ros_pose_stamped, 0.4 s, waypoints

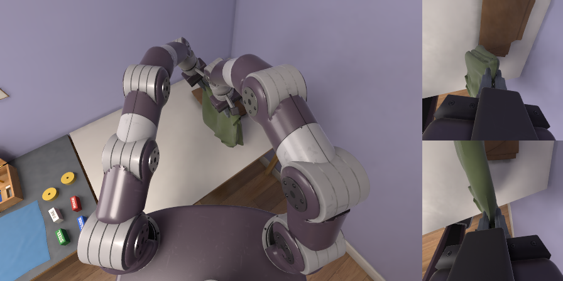R 517 -68 1063, 15 -24 -96, 52 -81 28, 15. L 662 28 1062, 23 -36 -90, 48 -76 43, 11. Base. Head 0 58. Camera 6 4 1664, 53 0 -85, 0 -100 0
right_pose: {position: {x: 0.5171, y: -0.0682, z: 1.0626}, orientation: {x: 0.950, y: 0.278, z: 0.040, w: 0.137}}
right_gripper: {position: 0.0149}
left_pose: {position: {x: 0.6621, y: 0.0282, z: 1.0619}, orientation: {x: 0.937, y: 0.272, z: 0.062, w: 0.211}}
left_gripper: {position: 0.0105}
base: {forward: 0.0000, left: 0.0000, turn_left: 0.000}
head: {pan: 0.002, tilt: 1.011}

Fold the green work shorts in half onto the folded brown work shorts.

right_pose: {position: {x: 0.5208, y: -0.0701, z: 1.0610}, orientation: {x: 0.950, y: 0.277, z: 0.039, w: 0.135}}
right_gripper: {position: 0.0088}
left_pose: {position: {x: 0.6664, y: 0.0265, z: 1.0595}, orientation: {x: 0.937, y: 0.272, z: 0.061, w: 0.210}}
left_gripper: {position: 0.0058}
base: {forward: 0.0696, left: -0.0372, turn_left: -0.001}
